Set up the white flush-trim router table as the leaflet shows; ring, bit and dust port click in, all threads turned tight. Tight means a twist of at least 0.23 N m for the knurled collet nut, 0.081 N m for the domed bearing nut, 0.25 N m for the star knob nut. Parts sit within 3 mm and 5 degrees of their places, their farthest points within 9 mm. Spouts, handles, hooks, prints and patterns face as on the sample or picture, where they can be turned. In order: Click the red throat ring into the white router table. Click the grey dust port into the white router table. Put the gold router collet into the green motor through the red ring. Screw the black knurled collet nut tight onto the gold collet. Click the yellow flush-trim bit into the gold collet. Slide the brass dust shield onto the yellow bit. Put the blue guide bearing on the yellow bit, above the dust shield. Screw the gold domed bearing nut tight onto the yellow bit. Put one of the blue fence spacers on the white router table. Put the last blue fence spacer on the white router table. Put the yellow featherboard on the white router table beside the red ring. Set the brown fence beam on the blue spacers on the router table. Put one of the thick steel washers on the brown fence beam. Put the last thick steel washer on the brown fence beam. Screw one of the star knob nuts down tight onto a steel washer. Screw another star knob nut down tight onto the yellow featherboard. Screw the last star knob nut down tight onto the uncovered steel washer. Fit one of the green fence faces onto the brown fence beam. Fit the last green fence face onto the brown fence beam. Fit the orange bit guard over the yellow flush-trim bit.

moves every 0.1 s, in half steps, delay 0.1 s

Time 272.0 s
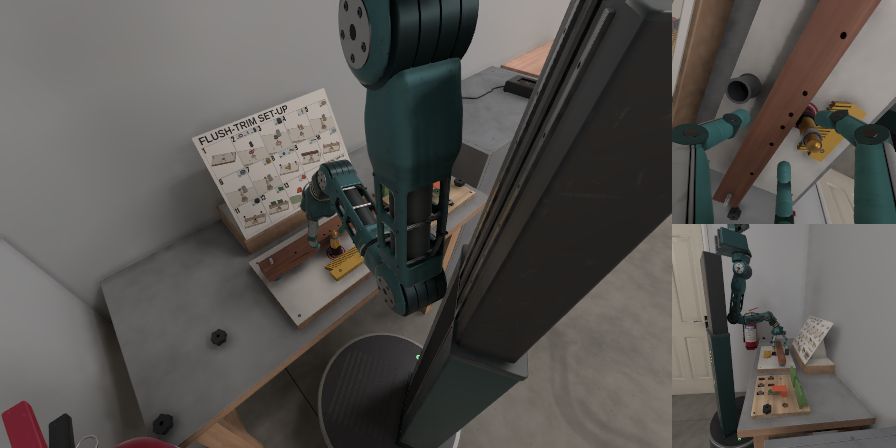C547 R482659395499600502563502422089t500444654i545526653m456525653e521608321

Rt500477499i525514499m475515499
Rt500484498i517510497m483510498
Rt500491498
Rm497502499
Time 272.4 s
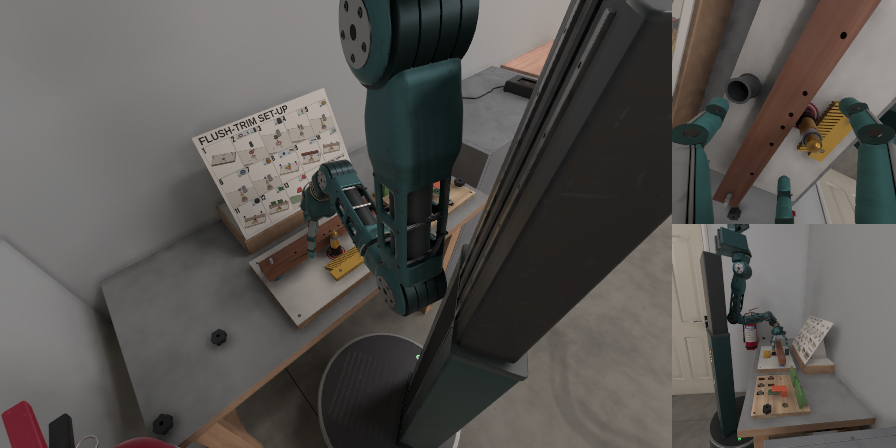C547 R482659395499600502563502422148t500416653i572542653m428542653e521608321

Rt500499499
R500498500t500507500i498499500m502499500
R500486500t500514500i493496500m507496500
R502472501500502500500i490494500m510494500
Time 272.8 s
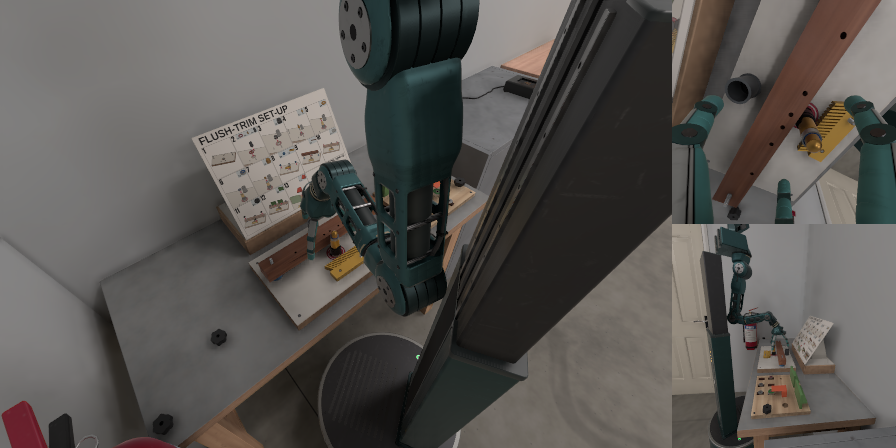C547 R482659395499600502563502422147t500420653i571541653m429541653e521608321

R513460506500504500500t500509500i490494500m509495500
R528454513500508500500t500505500i491495500m509495500
R544456522500514500500t500504500i491495500m509495500
R559462529500520500500t500504500i491495500m509495500
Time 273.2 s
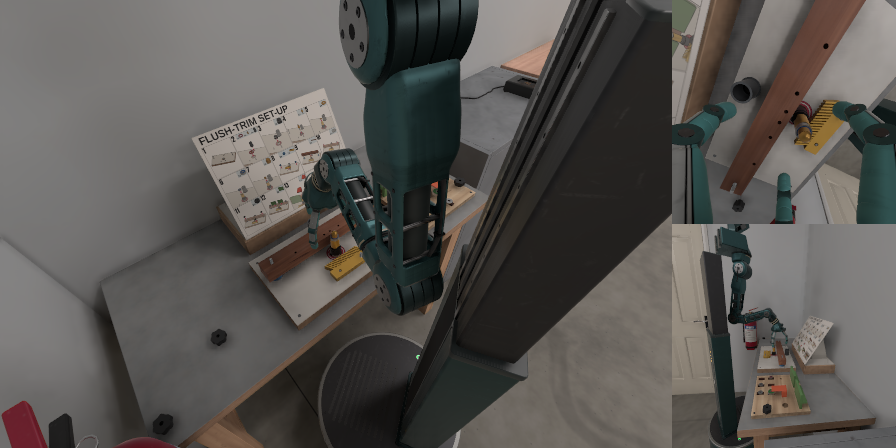C547 R486651397499600502559502420120t500432653i559534653m441534653e518608321

R571470533498522499500t500506500i491495500m509495500
R579480537498524499500t500507500i490494500m509495500
R583490538498526499500t500508500i490494500m509495500
R583496538500526500500t500508500i490494500m509495500
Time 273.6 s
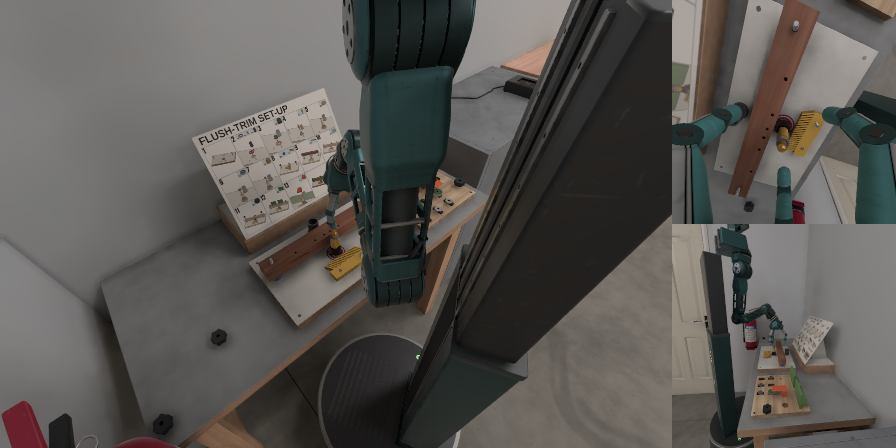C547 R503645405499600501543502410095t500440653i546526653m453527653e512610326

R583502538501526498500t500508500i490494496m510494498
R583506538500526497500t500508500i490494491m510494493
R583512538498526499500t500507500i490494487m511494489
R583516538498524499500t500511496i490494488m511494486
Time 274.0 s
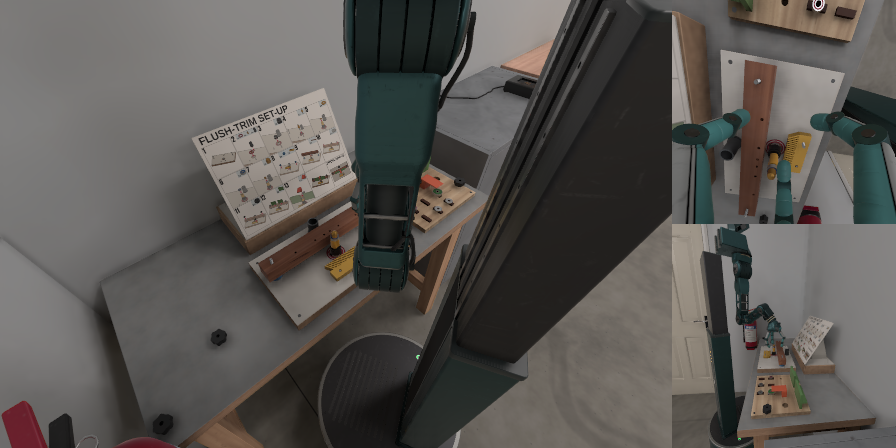C547 R519646412500600501527501404071t500449653i534520647m464521649e511611335

R581518537501524498500t500512491i491495492m510494490
R580520536501524498500t500512488i491495496m509495494
R580522536501524498500t500511488i494497499m508496498
R579524537498524499500t500510492i495497499
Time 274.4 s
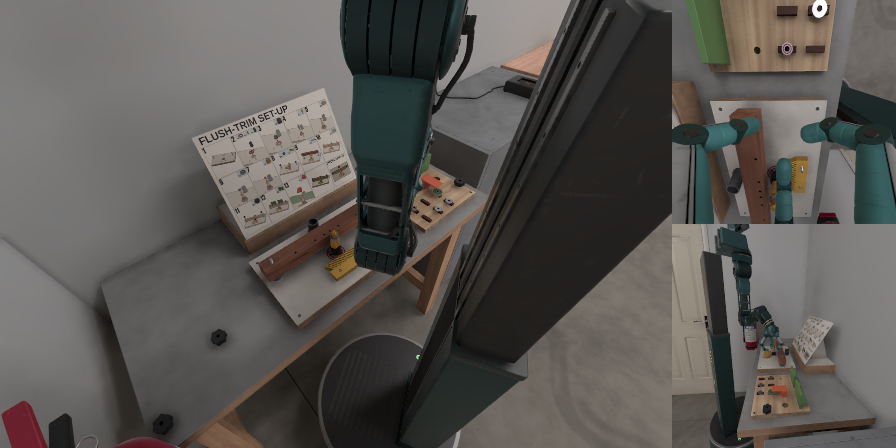C547 R538650421500600501508501400040t500466640i522513636m478513636e514611344

R580524538498526499500t500508496i497499500
R580522538501526498500t500506499
R581522537501526498500t500505500
R581522537501526498500t500494502i498499499m502499499
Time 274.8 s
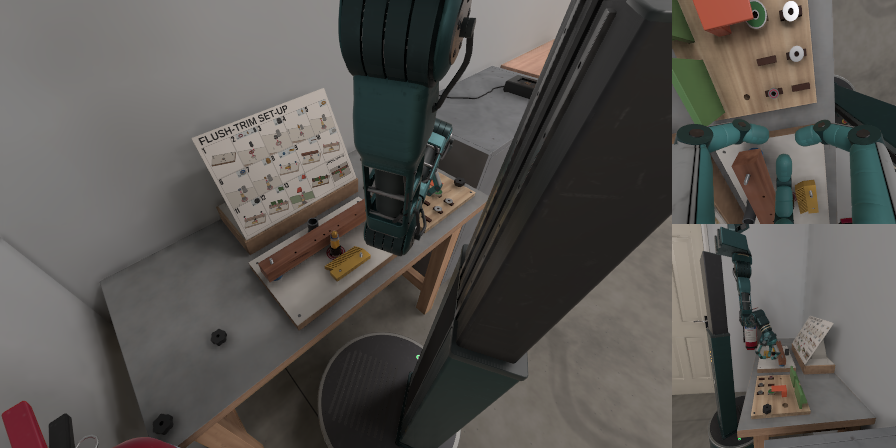C547 R553655428500600501491501400031t500474637i519511636m481511636e521609354

R580522536500526500500t500503500i500500501m500500501
R580524536498524499500t500503499i501500500
R577526536500524497500m499500500
R574528533501524498500
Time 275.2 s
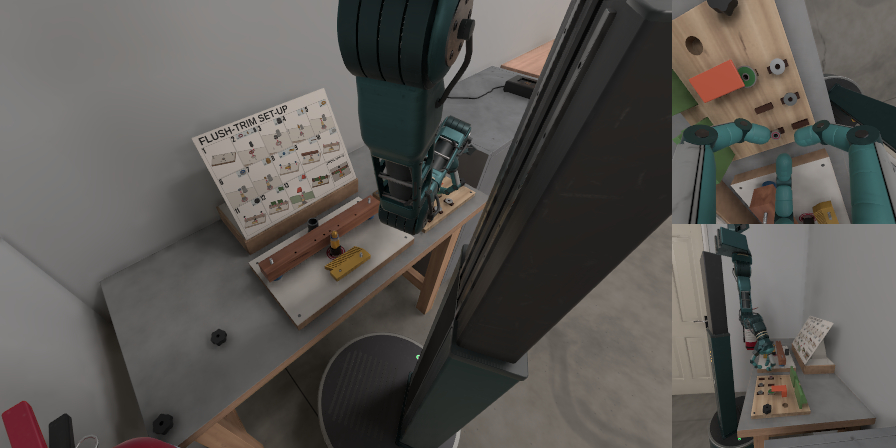C547 R570660435499600500473499404029t500477637i519511637m481511637e530605365

R564532530501520498500
R553536524501516498500
R532536514501510498500
R515530507
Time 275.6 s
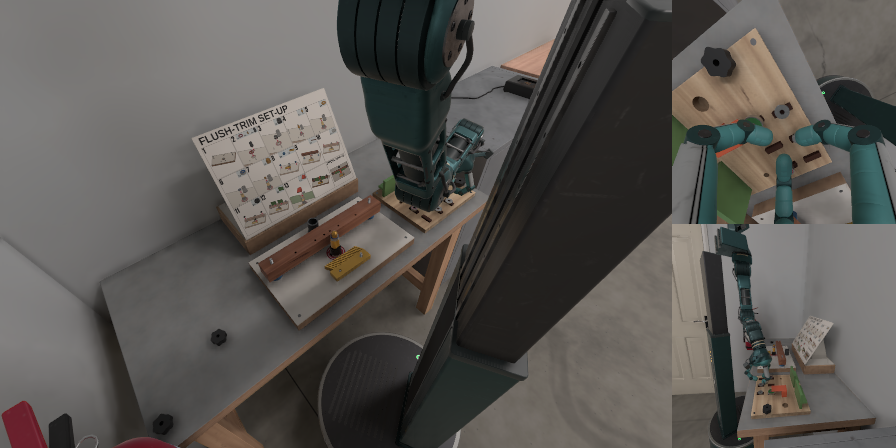C547 R583667441500600500460500408029t500477636i520511636m481511636e537600373

R503518503
hold
hold
hold
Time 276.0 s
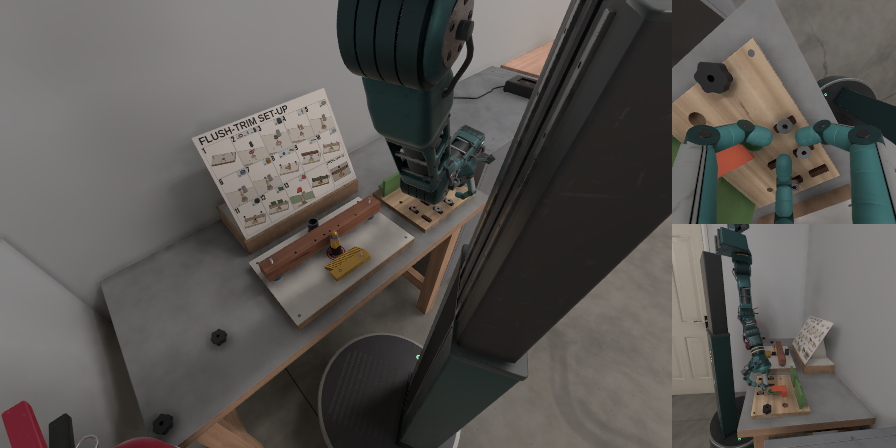C547 R584670442500600500459500409029t500477636i520511636m481511636e538599373

R501512498500504500500
R501524498500508500500
R500534497500508500500
R498536499
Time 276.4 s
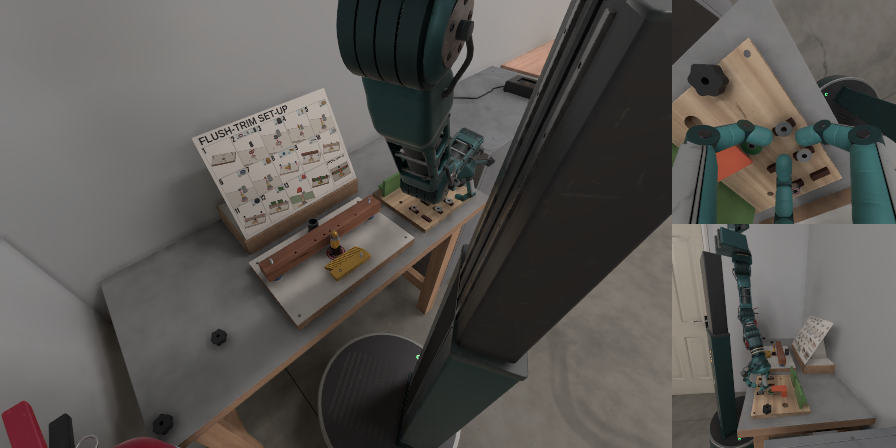C547 R584674441500600500456500410029t500477636i520511636m481511636e538599374

R500532500
R500524500
R500514500
R500504500
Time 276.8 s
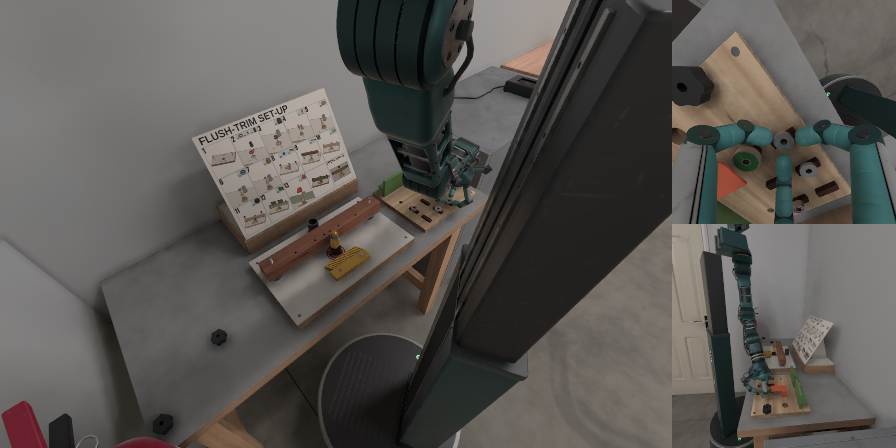C547 R584680441500600500455500411029t500477636i520511636m481511636e539597376

hold
Rt500502500i498499500m502499500
Rt500505500i496498500m504498500
Ri496498500
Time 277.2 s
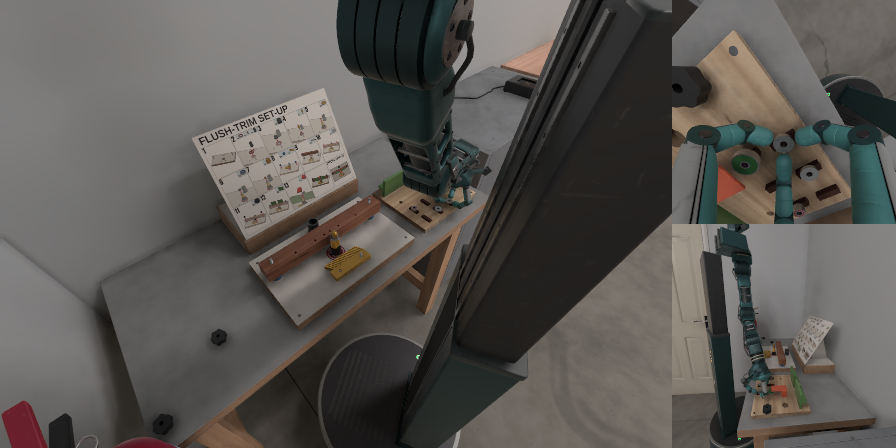C547 R584680441500600500455500411026t500479636i519511637m482510636e539597376

Rt500504500i500500499m504498500
Rt500504500i501500499m504498500
Rt500501500m500500501
Rt500500499i496498499m502499499
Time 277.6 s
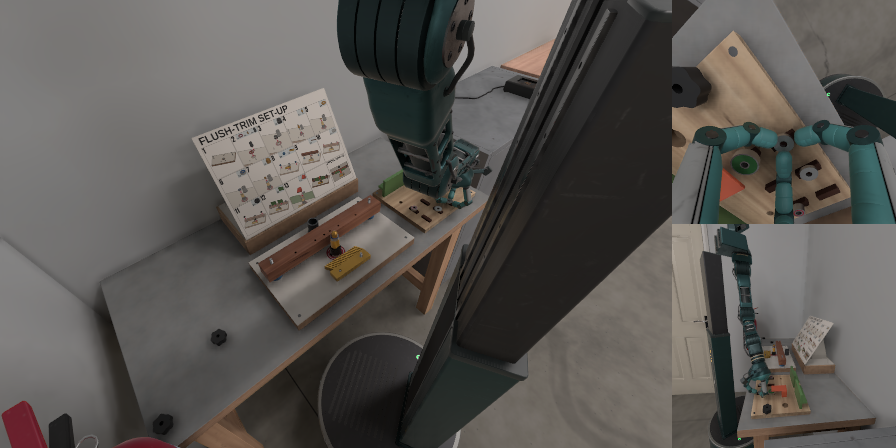C547 R584680441500600501455501411021t500483637i519511636m485509637e539598376

Rt500501498i494497498m504498497
Rt500500499i496498499m503499498
Rt500501500
hold
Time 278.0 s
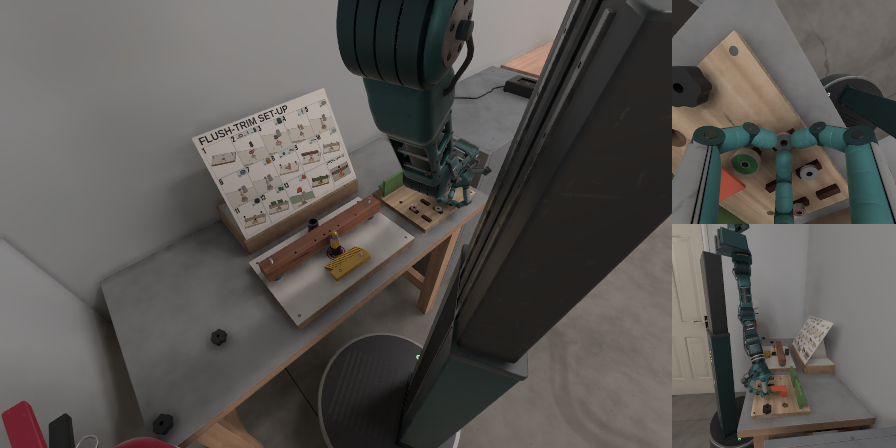C547 R584680441500600500455500411018t500483636i516509636m486508636e539598376

hold
R498484499i498499499
R496466499500498500500
R483454496500486500500t500502499i497498498m502499499
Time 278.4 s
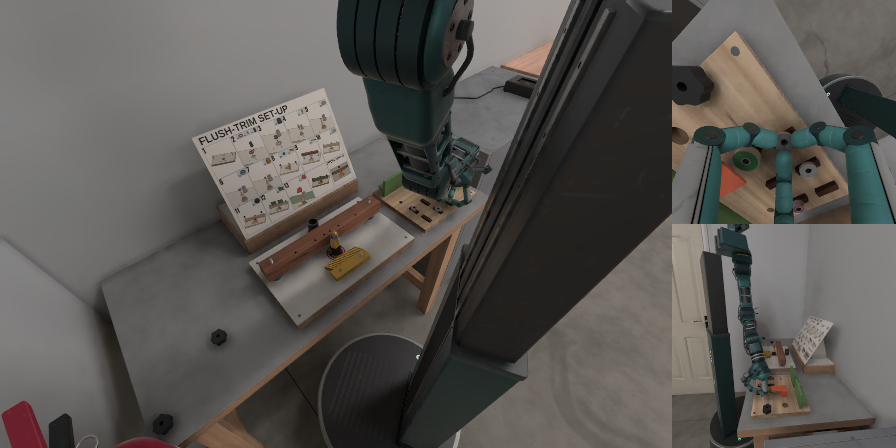C547 R584677441500600501456501410018t500483636i516509636m486508636e538599374

R464450493499470502500
R439452488499452502500
R421460486500438500500i496497498m503498499
R413470482500430500500t500503499
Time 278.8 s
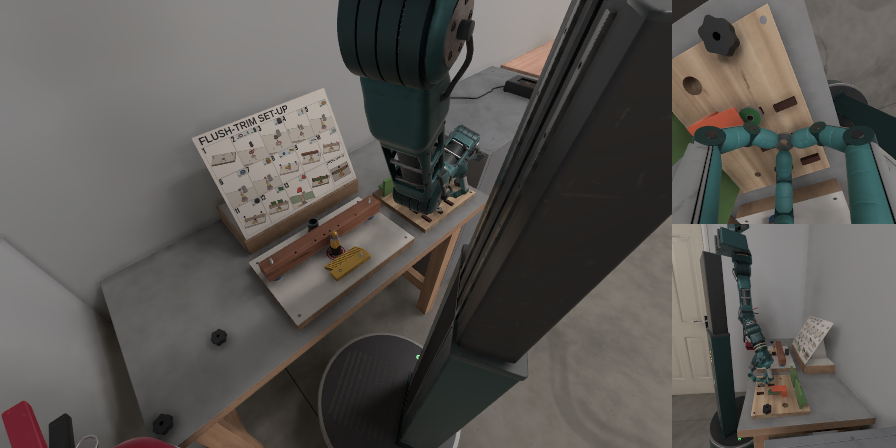C547 R570666439500600500492500400018t500483636i515509636m486508636e532604367

R416476485500430500500m504498498
R416480485499430502500
R415480483499428502500
R415480483499428502500
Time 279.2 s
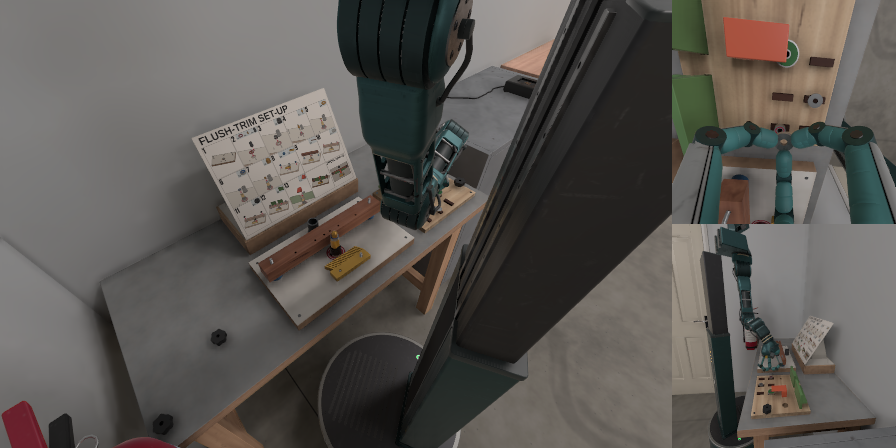C547 R554662435501600500536500407017t500483637i515509636m486508636e526606362

R413480485499430502500
R413480485499430502500
R413482482499430502500
R413484482499430502500
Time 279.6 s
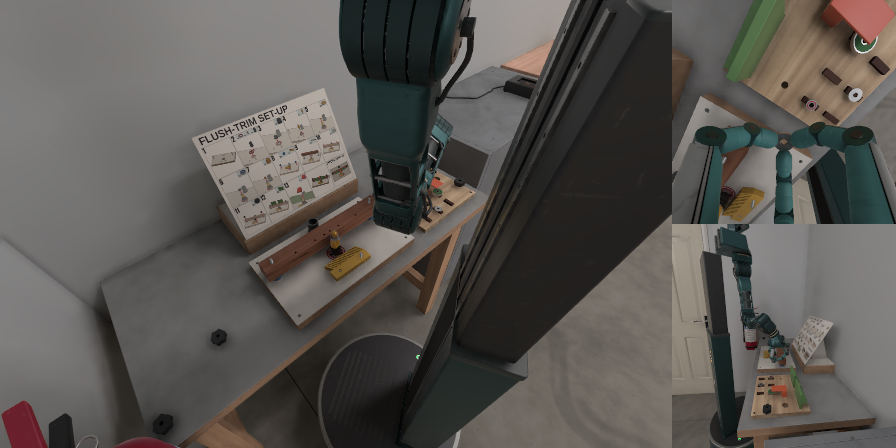C547 R536658432501600500577499437017t500483637i515509636m486508636e522607361

R413484485499430502500
R421488486499434502500
R428492486499440502500
R451506490499460502500
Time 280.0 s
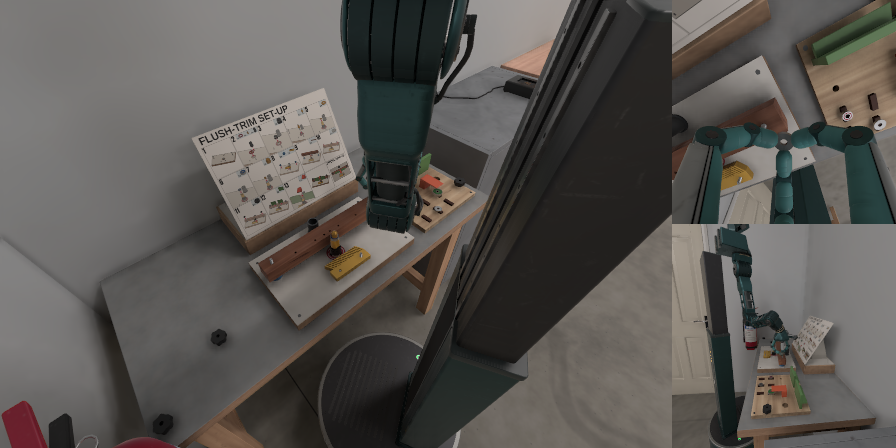C547 R519655429501600500598499480017t500483637i515509636m486508636e519607362

R474518497499480502500
R491516498
hold
hold
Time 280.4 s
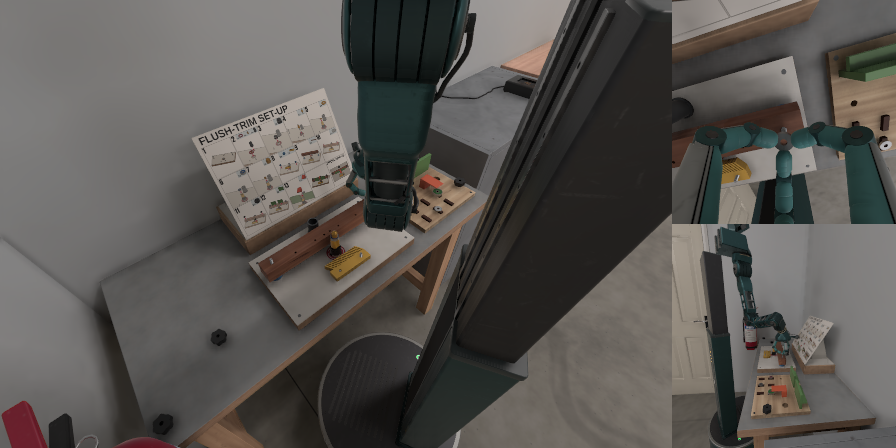C547 R516658428500600500599500489017t500483637i515509636m486508636e518607362

hold
R501508498
R501518496
R501520496
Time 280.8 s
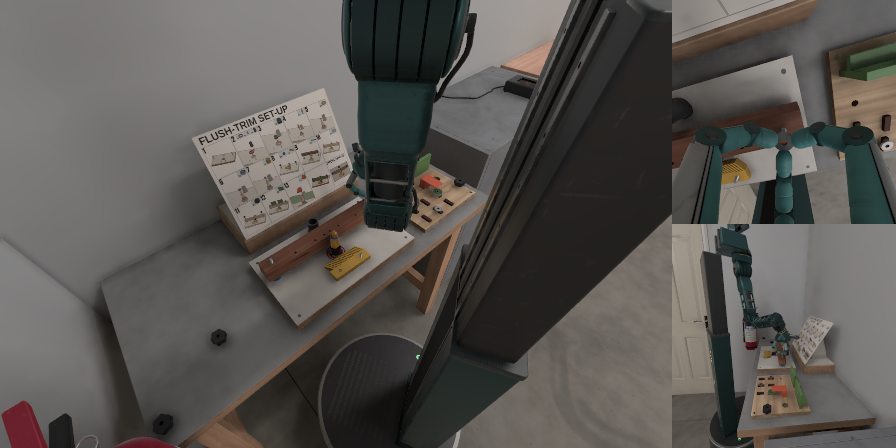C547 R516660428500600500599500489017t500483637i515509636m486508636e518607362

R501516498
R501510498
hold
hold
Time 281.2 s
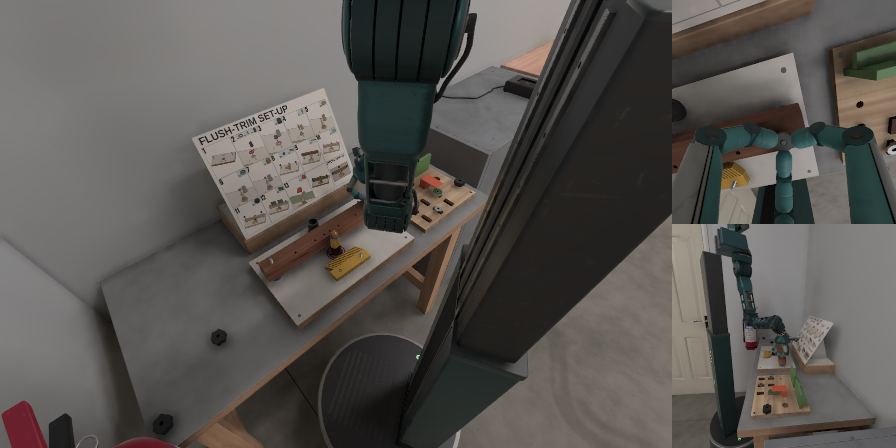C547 R516662428500600500599500489017t500483637i515509636m486508636e518608362

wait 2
R500506500t500503498i496497497m503497498
R500510500
R500512500
R500512500t500502498i497497498m502498498
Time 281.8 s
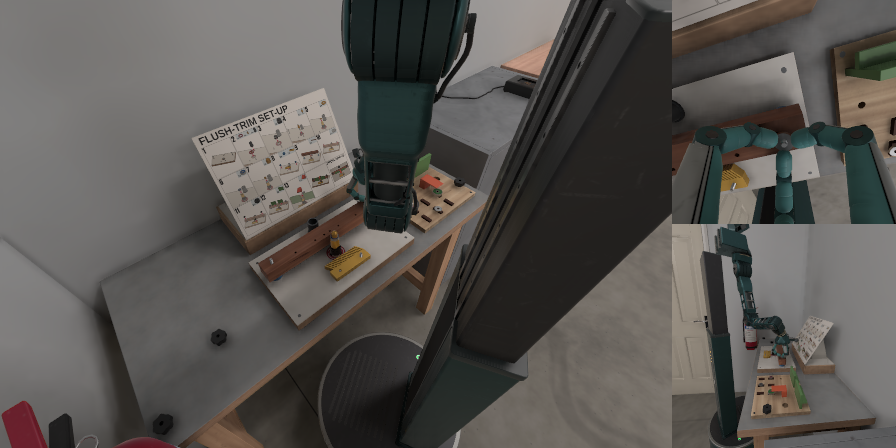C547 R516664428500600500599500489017t500483637i515509636m486508636e518608362

Rt500501499i499499499m501499499
Rt500499500i501500500m499500500
Rt500498500i501501500m499501500
Rt500497500i502501500m498501500
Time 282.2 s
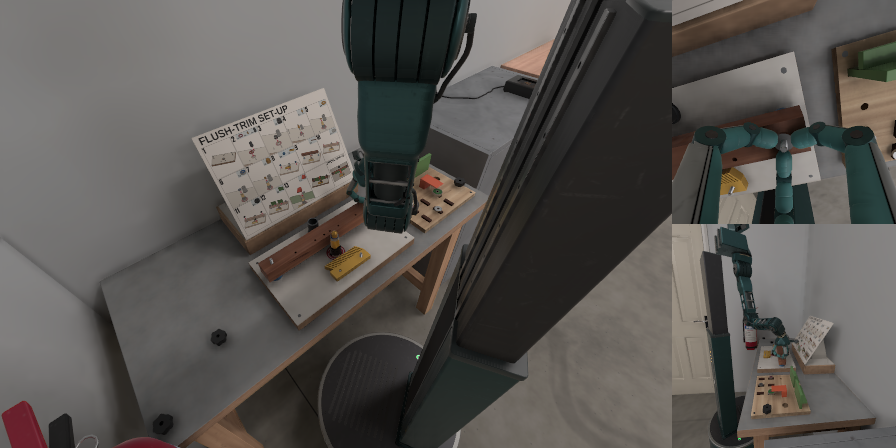C547 R516665427500600500599500489019t500482636i516509636m485508636e518608361

Rt500495500i504502500m495503500
R500500500
hold
hold
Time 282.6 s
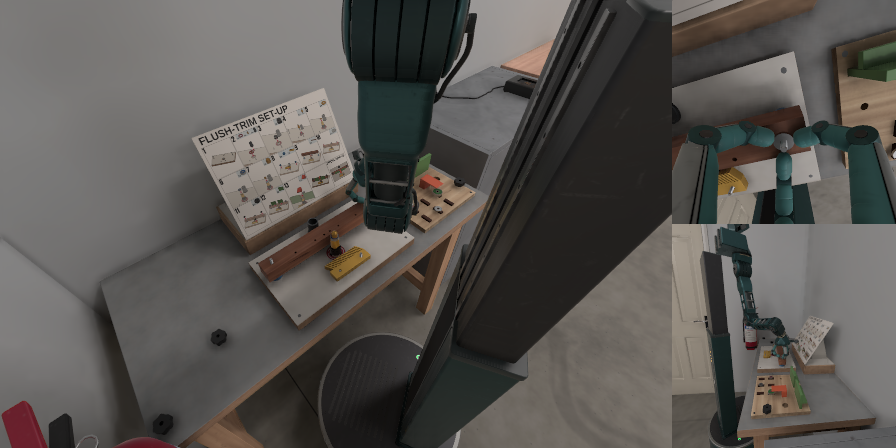C547 R516665427500600500599500489027t500478636i519511636m481511636e518608361

hold
hold
R500484500
R503466500
R513458500502506501500
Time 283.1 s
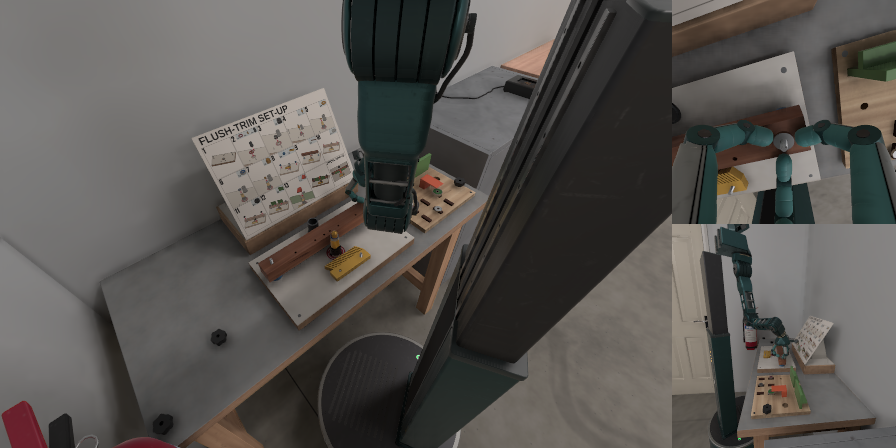C547 R516661427500600500599500489029t500478636i519511636m480511636e518608362

R527460502500516500500
R549474504499526502500
R565492507499532502500
R570506507500536500500
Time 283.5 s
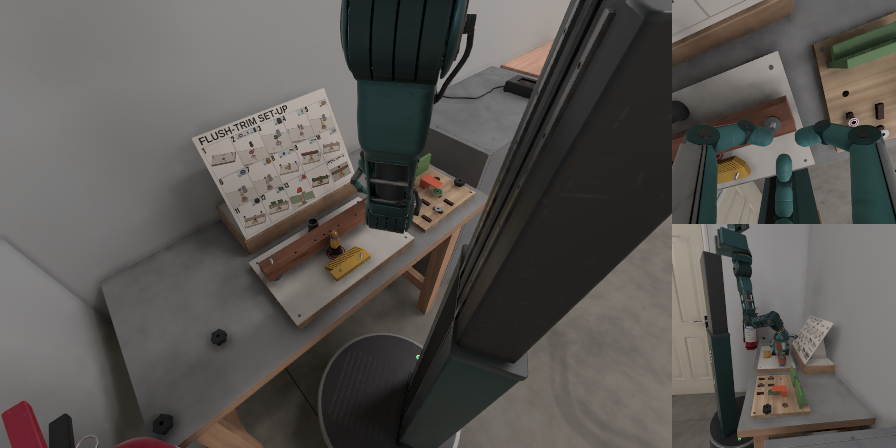C547 R526656428499600500596501472029t500478636i519511636m480511636e521607362

R567514507501536498500
R567520504500538500500
R569522505500538500500
R570522507500536497500
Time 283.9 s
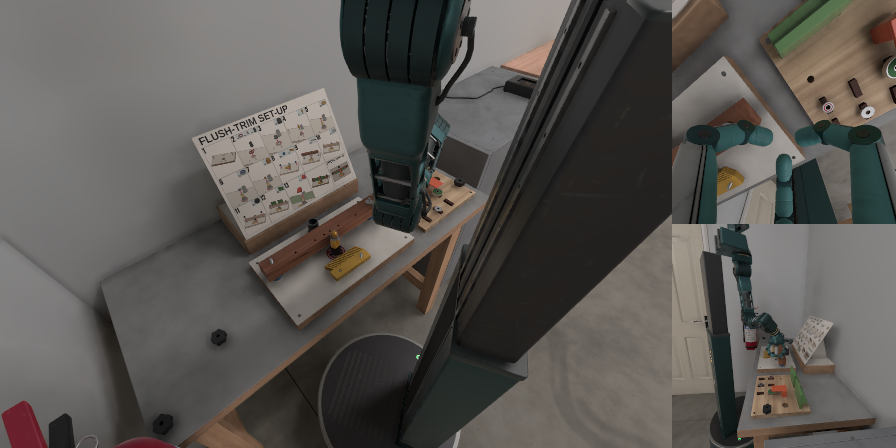C547 R540660429499600500585501447029t500478636i519511636m480511636e524607362

R570522507500536497500
R569522505501538498500
R569522505500538500500
R567522507500536500500
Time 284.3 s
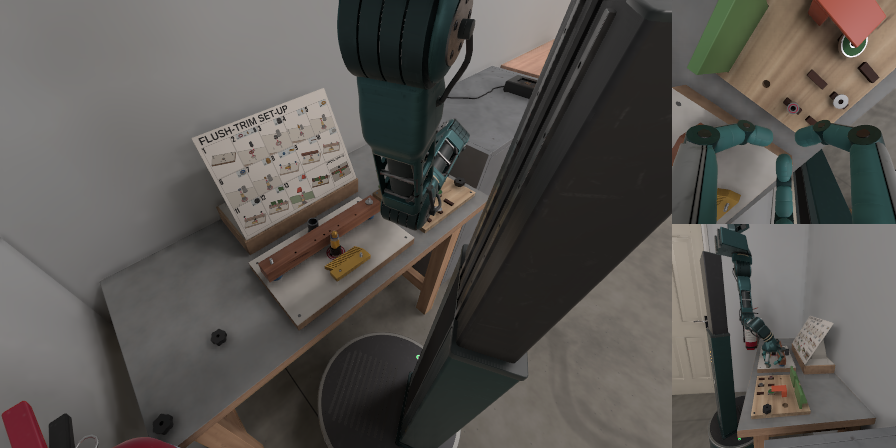C547 R555664431499600500568501426029t500478636i519511636m480511636e529605364

R567522507501536498500
R566522506501536498500
R561520505500532497500
R549514504500524497500
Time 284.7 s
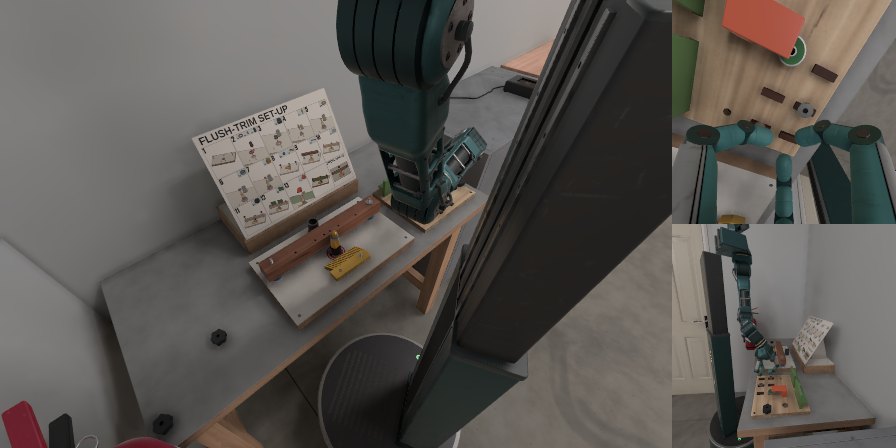C547 R567669432499600500549501413029t500478636i519511636m480511636e535603366

R531510503500516500500
R514504502500508500500
hold
R498500499
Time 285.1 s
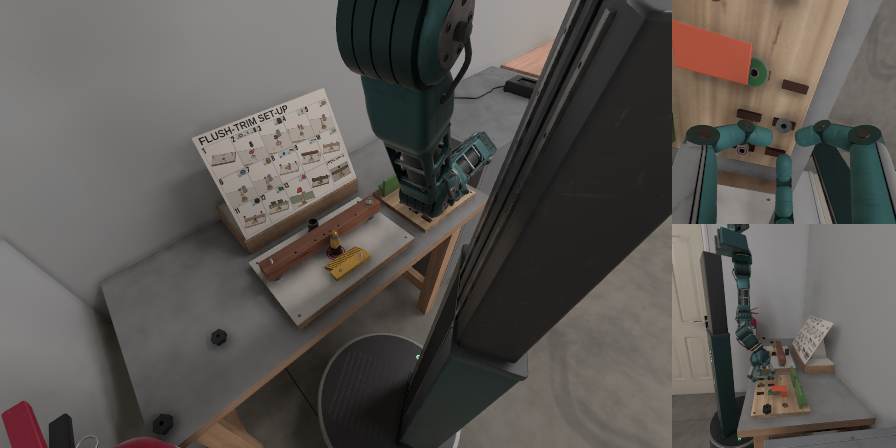C547 R573670432500600500540500408029t500478636i519511636m480511636e537602367

hold
R500502500
R500512500
R500524500
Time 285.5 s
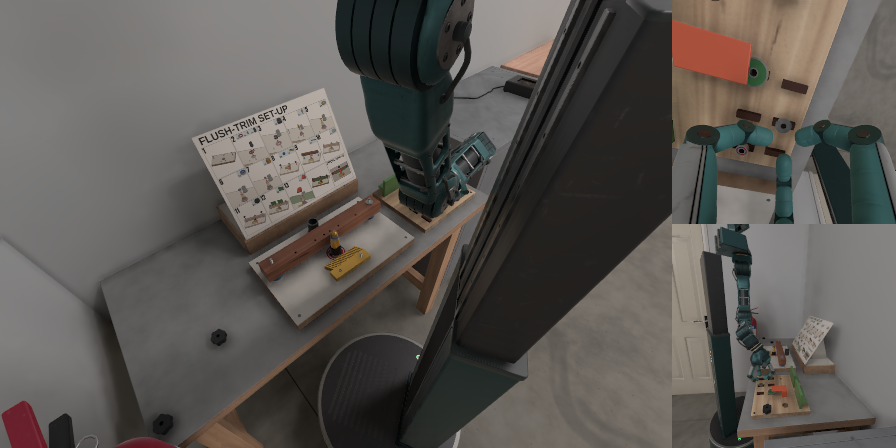C547 R573671432500600500540500408029t500478636i519511636m480511636e537602368

R499534502
R499538502
R500532500501500498500
R500524500
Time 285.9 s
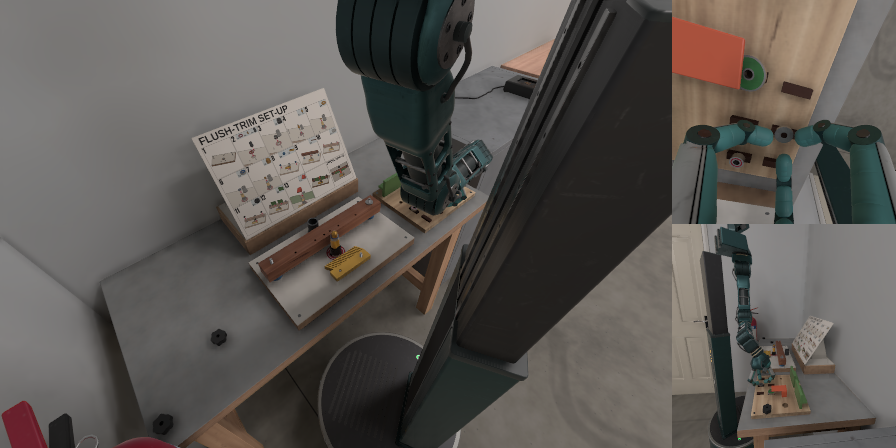C547 R573678433500600500540500408029t500478636i519511636m480511636e538601369

R500512500
R500504500
hold
Rt500506500i496498500m504498500
hold
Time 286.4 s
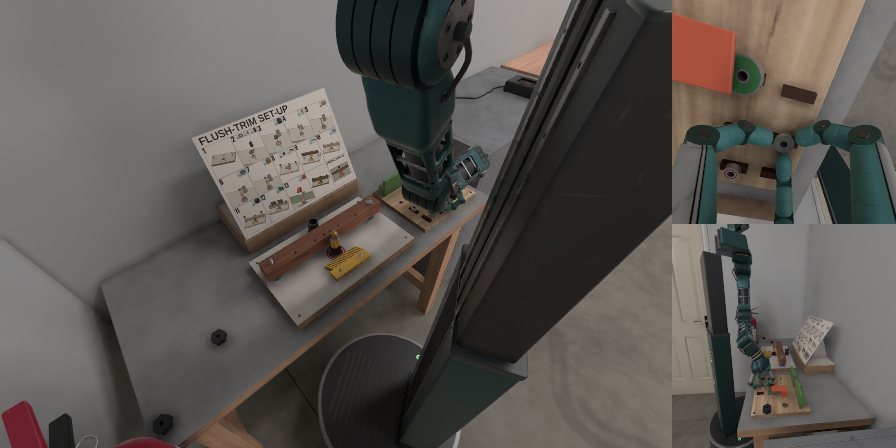C547 R573680433500600500540500408028t500478636i519511636m480511636e539601369

Rm504498500
Rt500503500i496498500m504498500
Rt500503500i496498500m504498500
Rt500499500i499500500m501499499
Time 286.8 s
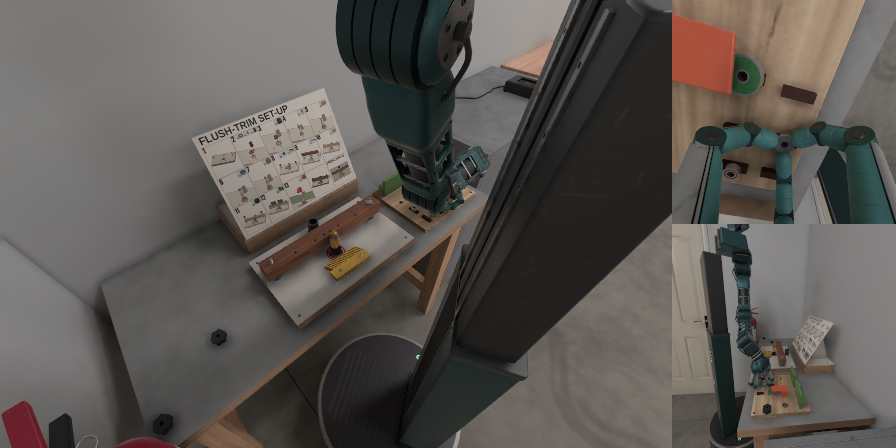C547 R573680433500600500540500408018t500484637i515509637m485509637e538601369

Rt500501498i497498497m504498497
Ri496498497m504497496
Rm504498497
hold
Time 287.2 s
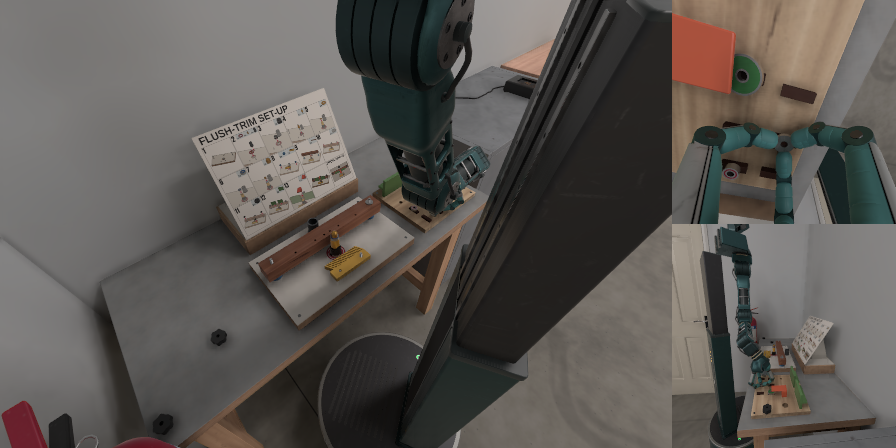C547 R573680433500600500540500408018t500483636i515509636m485509636e538601369

Ri498498498m503498498
hold
Ri498498499
R500492500
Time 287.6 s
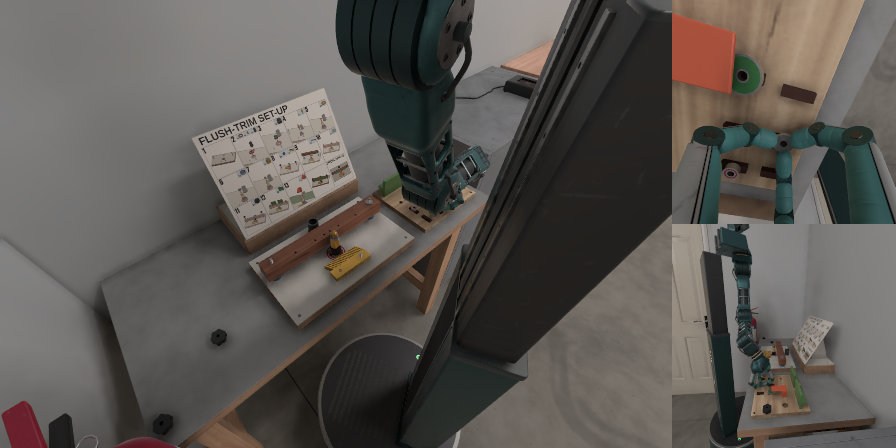C547 R573680433500600500540500408018t500483636i515509635m485509636e538601369

R500476500
R490462497500496500500
R473454488500492500500
R450454476500484500500
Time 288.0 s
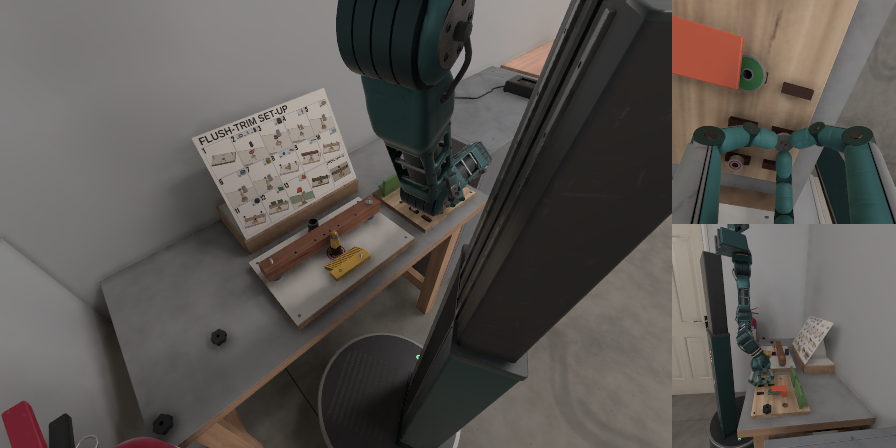C547 R570673432500600500543500409018t500483636i515509636m485508636e535603366

R426460464500476500500
R411466457499472502500
R407468456499472502500
R405468457500470500500i498497498m502497499
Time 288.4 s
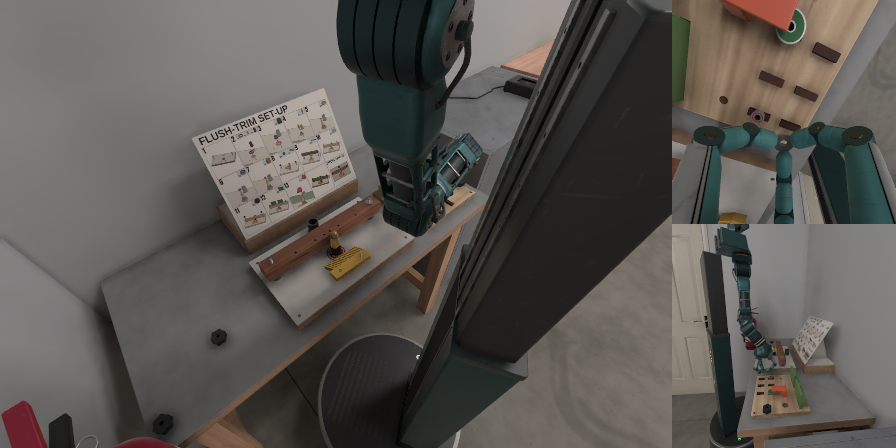C547 R553665423500600500559500419018t500483636i515509636m485508636e524608356

R405468457500468500500
R405468454499468502500i498497498m502497499
R405470454499470502500i498497498m502497498
R407470456499470502500i498497498m502497498
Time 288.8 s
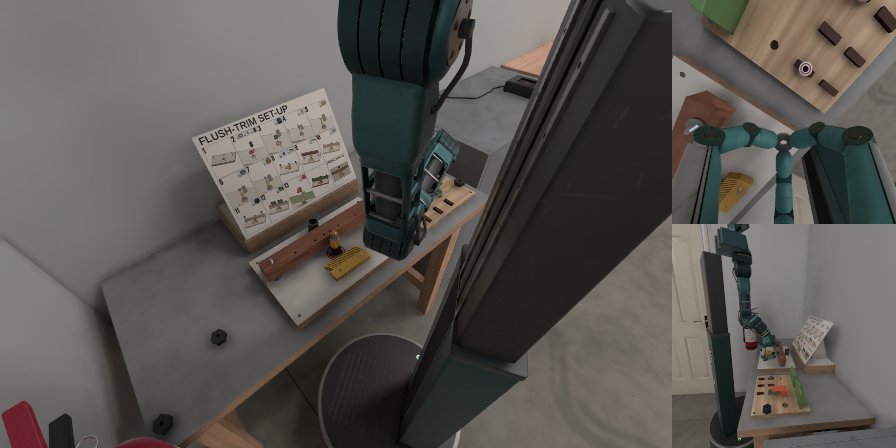C547 R533658414501600501575500434018t500483636i515509636m485508636e515610344

R407470456499470502500i498497498m502497498
R407468456499468502500i498497498m502497498
R408470457499468502500t500503498i498497498m502497498
R408470457500470503500i498497498m502497498
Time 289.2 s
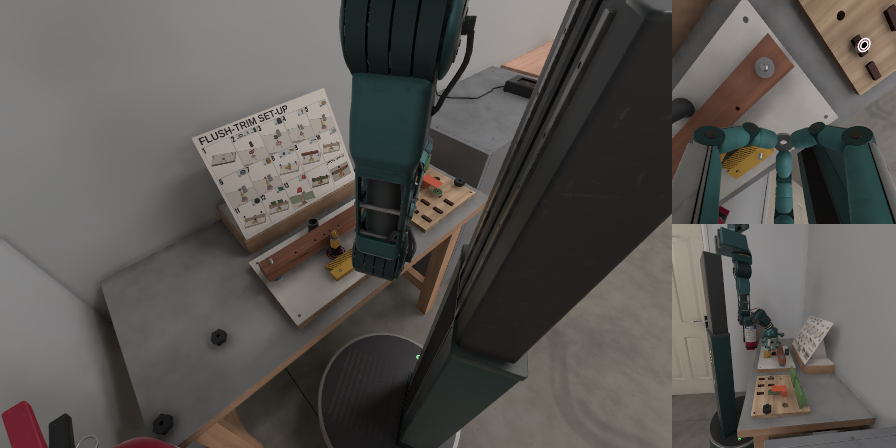C547 R513652405501600500588499453018t500483636i515509636m485508636e511611335

R405472457500472503500i498497498m502497498
R404476456499470502500i498497498m502497498
R402484455499470502500i498497498m502497498
R402496455499470502500i498497498m502497498
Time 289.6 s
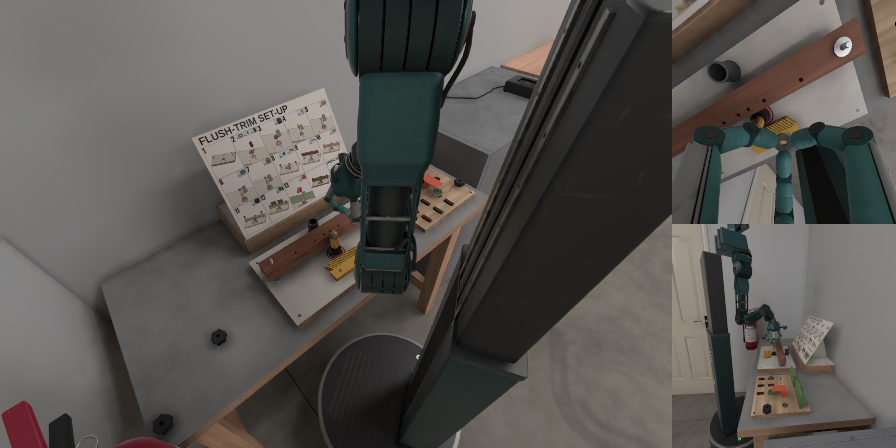C547 R493647395501600500596499473018t500483636i515509636m485508636e513610327

R404506456500468503500i498497498m502497498
R404514456499468502500i498497498m501497498
R402518455499470502500i498497498m501497498
R401520456500470503500i498497498m501497498
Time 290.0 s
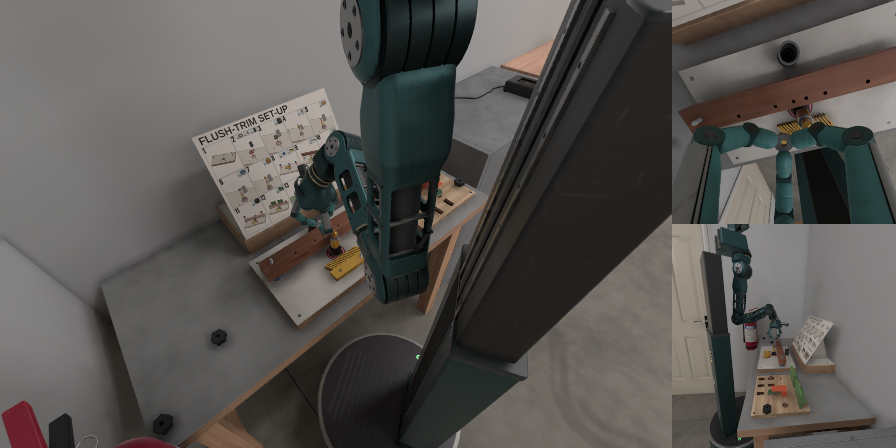C547 R476648386501600500600499493018t500483636i515509636m485508636e518610328

R401524456500468503500i498497498m501497499
R406524460499470502500i498497498m501497499
R412522462499472502500i498497498m501497499
R432522472500478503500i498497498m501497499
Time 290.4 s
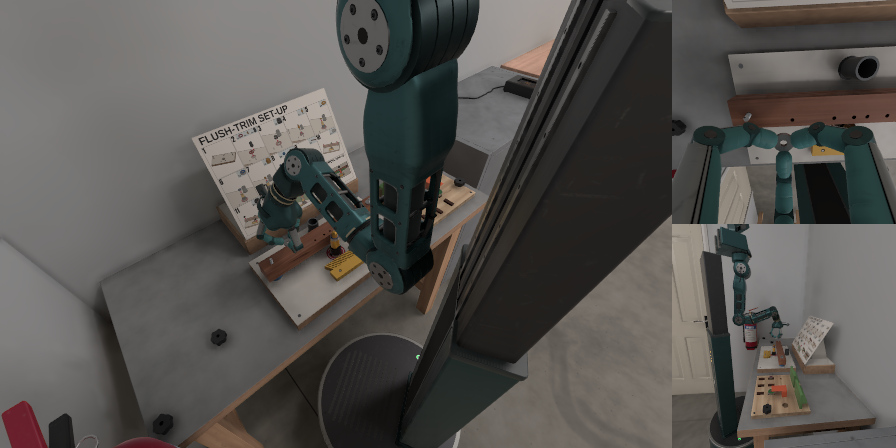C547 R456653377501600500599499516018t500483636i515509636m485509636e517610335

R460528482499488504500i498497498m501497499
R482524493497496503500i498497498m501497499
Rt500502499i499498499m500498499
R499502502i499498499m500498499
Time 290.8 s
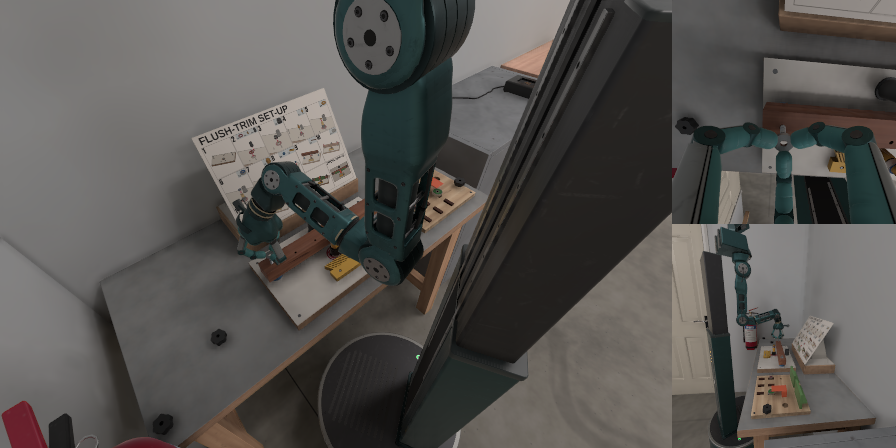C547 R448658374500600500597500524018t500483635i515509636m485509636e516611337

Ri499498499m500498499
Ri499498499m501498499
R500506500i499498498m501498499
R500514500i499498498m501498499
